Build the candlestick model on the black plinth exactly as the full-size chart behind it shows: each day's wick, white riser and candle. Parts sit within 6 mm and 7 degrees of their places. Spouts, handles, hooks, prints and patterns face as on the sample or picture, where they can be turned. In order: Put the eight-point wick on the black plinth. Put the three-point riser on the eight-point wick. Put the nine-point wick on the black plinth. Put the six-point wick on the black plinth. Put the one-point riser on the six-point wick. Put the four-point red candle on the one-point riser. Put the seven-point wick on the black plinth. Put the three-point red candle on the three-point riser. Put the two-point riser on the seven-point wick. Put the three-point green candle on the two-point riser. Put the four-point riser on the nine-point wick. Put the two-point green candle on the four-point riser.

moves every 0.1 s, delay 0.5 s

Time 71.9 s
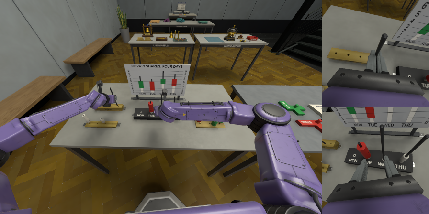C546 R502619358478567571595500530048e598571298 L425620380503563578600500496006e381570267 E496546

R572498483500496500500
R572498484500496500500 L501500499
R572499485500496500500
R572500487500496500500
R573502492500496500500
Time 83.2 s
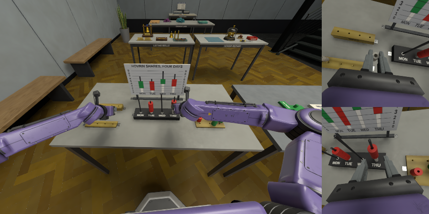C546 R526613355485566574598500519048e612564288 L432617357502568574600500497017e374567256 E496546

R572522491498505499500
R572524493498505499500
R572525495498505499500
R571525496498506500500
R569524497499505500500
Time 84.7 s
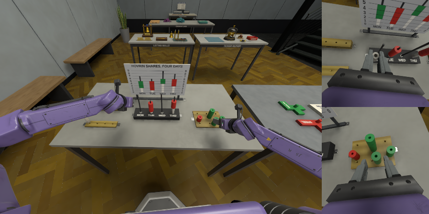C546 R588630345496570572600500505048e635578235 L456606360509568573599500488017e384561270 E496546

hold
L504492507
L509485514
L517480524
L522481531
L522489530
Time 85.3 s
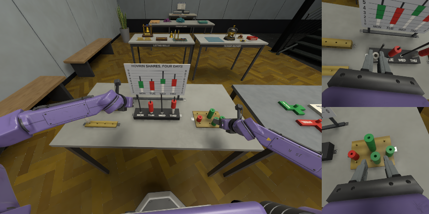C546 R588630345497570572600500504048e635578236 L456606360509568573599500488017e384561270 E496546

L518499525
L511507515
L505512508
L501513503
R500499500 L500513500
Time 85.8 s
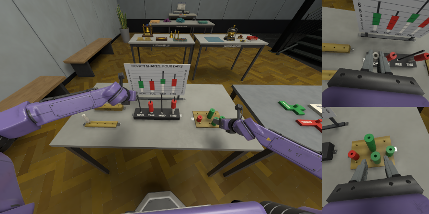C546 R588630345497570572600500504048e635578236 L461600368509568573599500488017e391558276 E496546

L500510500
hold
hold
hold
hold
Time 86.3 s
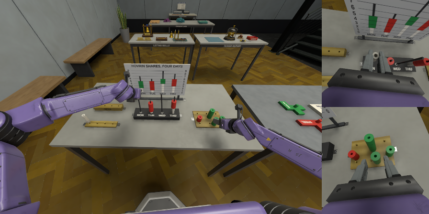C546 R588630345497570572600500504048e635578236 L464603372509568573599500488017e394559280 E496546

R500510508 L499511500
R500520516 L498523500
R499527521 L498541500
R499527520 L498554501
R499519514 L499564501
R500510507500500500472 L500566500
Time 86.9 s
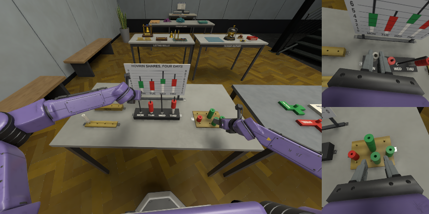C546 R588630345497570572600500504048e635578236 L464605372509568573599500488017e394560280 E496546

R500503503 L500556499e504529506
R500499501 L500544498e502525502
R500498500 L500527499
R500496500 L500514500500500500517
R500490500
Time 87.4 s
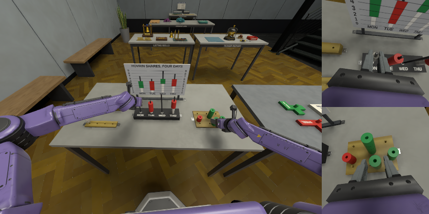C546 R588638351497570571600500504048e634576245 L464622372509568573599500488017e395569281 E496546

R499481500 L500501499
R492474500500499500500
R481470499 L500499498
R463470499500497500500 L498495489
R447472499500496500500 L496490480
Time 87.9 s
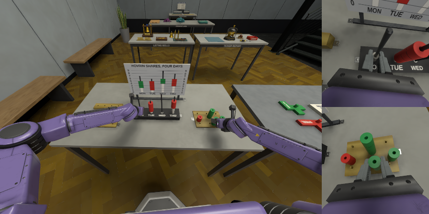C546 R588638352497570571600500504031e634576245 L463636372509568573599500488034e395575282 E496546

R436475500500495500500 L493486472
R430478500500495500500 L487485469500499500500
R427481500500495500500e484486554 L473487469500498500500
R427482501500495500500e477485557 L458489470500497500500
R425483502500495500500 L443491473500496500500
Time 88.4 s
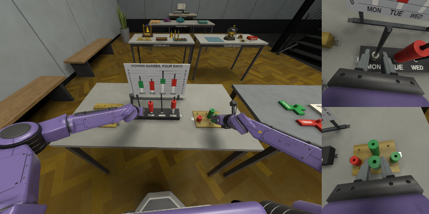C546 R581629352496570571600500506031e634575248 L463636371509568573599500488034e394574281 E496546

R425483503500494500500 L434494475500495500500
R425482504500494500500 L429494479500495500500
R426482506500495500500 L427495481500495500500
R427483507500495500500 L426495484500495500500
R427483508500495500500 L425495486501494500500
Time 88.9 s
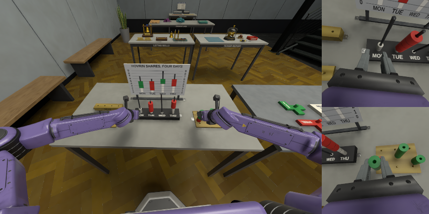C546 R555621352492570571599500512031e627569268 L455631359507568573599500490034e383571270 E496546

R427483509500495501500 L424495488501494500500
R427482511501494501500 L424495489501494500500
R427482512501495501500 L424495491500495500500
R428482513501494500500 L424495493500495500500
R429483514500495500500 L425494495500495500500
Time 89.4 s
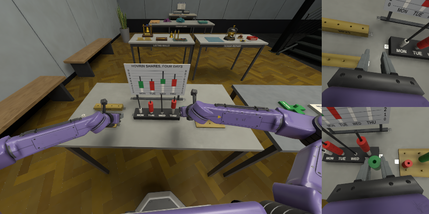C546 R527614354487570570598500519031e610562289 L428628351503567574600500496034e371572248 E496546

R431484514500495500500e441498520 L428495496501495500500
R441486512500496501500 L438495497501495500500
R453489510500496501500 L450496498
R471492506 L468497499500497500500
hold
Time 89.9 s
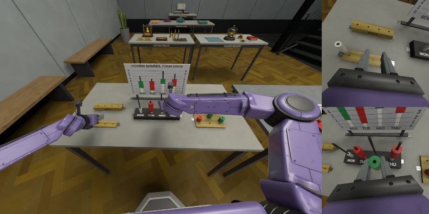C546 R499608358482570569597500525031e587557302 L399627347498567574600500503034e367574230 E496546

L494499500
hold
R500500501
hold
hold
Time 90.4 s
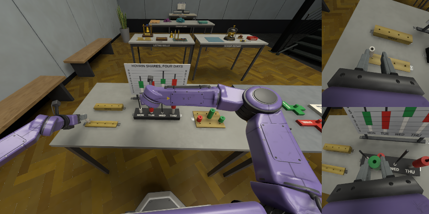C546 R479603361479570568595500530031e572557306 L378625346494566575600500508034e367575224 E496546

R493493505
R485486511
R472480520
R463480525501500500500
R461488525
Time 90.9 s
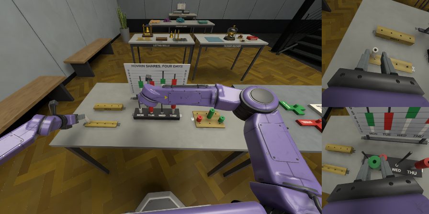C546 R478603362478570568595500530031e572557306 L377625346493566574600500509034e367575223 E496546

R467497522501500500500
R479506514
R489511508
R496514503
R500515501
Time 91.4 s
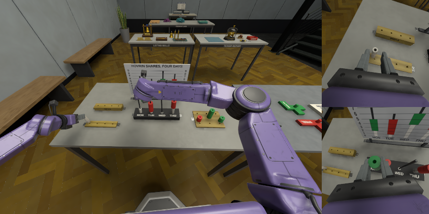C546 R470598368478570568595500530031e560556306 L377625346493566574600500509034e367575224 E496546

R500511500
hold
hold
hold
hold
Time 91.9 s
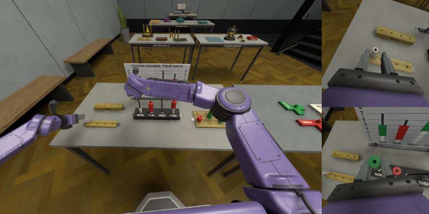C546 R463600372478570568595500530031e554559306 L377625346493566574600500509034e367575224 E496546

R501508500 L499510508
R501517499 L499520515
R501530500 L498527520
R500539500 L499526520
R500544500 L499518514
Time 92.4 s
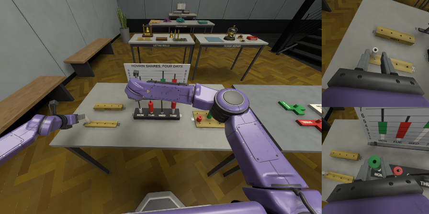C546 R463603372478570568595500530031e554560306 L377625346493566574600500509034e367575224 E496546

R500545499 L500509508500500500474
R500538499
R500529499
R500518499 L500499500
R500509500500500500517 L500497500
